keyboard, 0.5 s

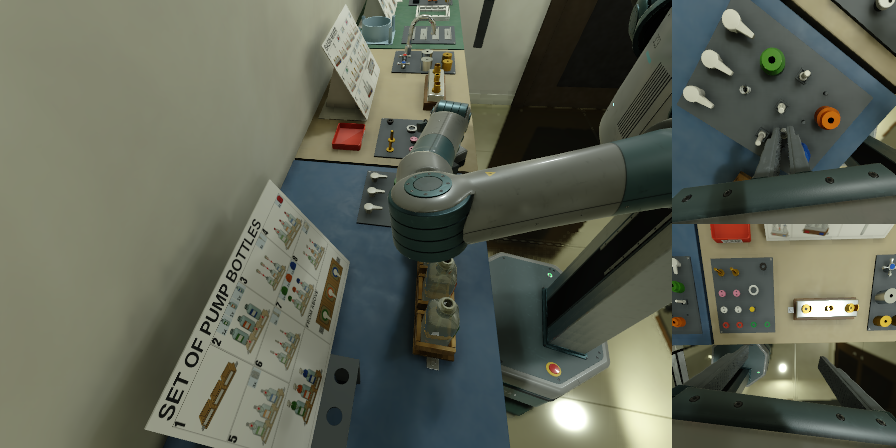R 412 386 1046, 0 100 0, 36 0 93, 128. L 214 638 590, 0 100 -1, 85 0 53, 12. Base. Camera 662, -5 77 64, 100 7 0

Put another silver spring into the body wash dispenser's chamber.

L> a1 r48 s9 q1 x12
